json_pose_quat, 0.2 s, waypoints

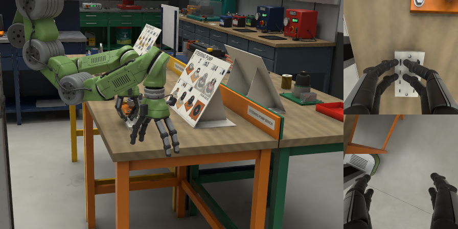R 385 -507 106, 1 0 -100, 52 -86 1, 126, tips 18 -74 147, 18 74 147, -18 74 147, -18 -74 147. L 422 57 28, 0 0 -100, 100 -1 0, 9, tips 18 12 147, 18 -13 147, -18 -12 147, -18 12 146. Base. Camera 35 -1794 589, 29 92 -28, 96 -29 2
{"right": {"position": [0.385, -0.507, 0.106], "rotation": [0.002, 0.963, 0.268, 0.005], "gripper": 0.126, "thumb": [0.018, -0.074, 0.147], "index": [0.018, 0.074, 0.147], "middle": [-0.018, 0.074, 0.147], "ring": [-0.018, -0.074, 0.147]}, "left": {"position": [0.422, 0.057, 0.028], "rotation": [0.001, -0.709, -0.705, 0.000], "gripper": 0.009, "thumb": [0.018, 0.012, 0.147], "index": [0.018, -0.013, 0.147], "middle": [-0.018, -0.012, 0.147], "ring": [-0.018, 0.012, 0.146]}, "base": [0.000, 0.000, 0.000]}

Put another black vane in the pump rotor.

{"right": {"position": [0.384, -0.507, 0.106]}, "left": {"position": [0.421, 0.057, 0.029], "rotation": [0.000, -0.708, -0.706, 0.000], "gripper": 0.004, "thumb": [0.018, 0.008, 0.147], "index": [0.018, -0.009, 0.147], "middle": [-0.018, -0.009, 0.147], "ring": [-0.018, 0.010, 0.147]}, "base": [-0.001, 0.000, 0.000]}
